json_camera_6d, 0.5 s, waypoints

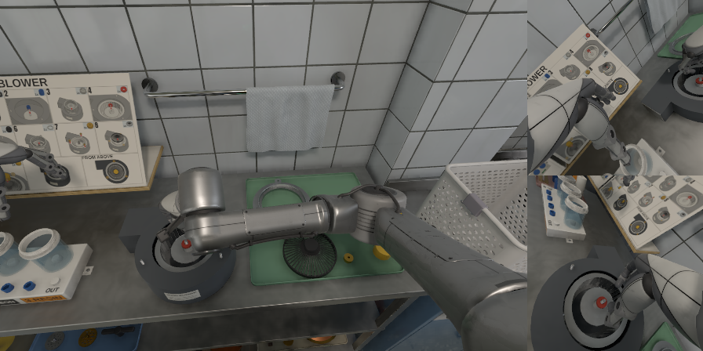R -201 138 616, -1 74 68, -75 -45 49, 19, tips 16 26 123, 17 76 123, 7 47 80, -11 43 71. L -479 36 520, 0 72 69, -26 67 -70, 104, tips 9 10 133, 25 -112 135, 6 -113 135, -11 -113 131. Base. Camera 662, 0 -73 -69
{"right": {"position": [-0.201, 0.138, 0.616], "rotation": [-0.664, 0.504, -0.552, -0.748, -0.453, 0.485], "gripper": 0.019, "thumb": [0.016, 0.026, 0.123], "index": [0.017, 0.076, 0.123], "middle": [0.007, 0.047, 0.080], "ring": [-0.011, 0.043, 0.071]}, "left": {"position": [-0.479, 0.036, 0.520], "rotation": [0.967, 0.178, -0.183, -0.255, 0.668, -0.699], "gripper": 0.104, "thumb": [0.009, 0.010, 0.133], "index": [0.025, -0.112, 0.135], "middle": [0.006, -0.113, 0.135], "ring": [-0.011, -0.113, 0.131]}, "base": [0.000, 0.000, 0.000]}

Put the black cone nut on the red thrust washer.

{"right": {"position": [-0.201, 0.138, 0.616], "rotation": [-0.664, 0.508, -0.549, -0.747, -0.454, 0.485], "gripper": 0.044, "thumb": [0.012, 0.007, 0.134], "index": [0.019, 0.099, 0.136], "middle": [0.006, 0.057, 0.113], "ring": [-0.011, 0.044, 0.070]}, "left": {"position": [-0.479, 0.035, 0.520], "rotation": [0.967, 0.179, -0.183, -0.255, 0.667, -0.699], "gripper": 0.104, "thumb": [0.009, 0.010, 0.133], "index": [0.025, -0.112, 0.135], "middle": [0.006, -0.113, 0.135], "ring": [-0.011, -0.113, 0.131]}, "base": [0.000, 0.000, 0.000]}
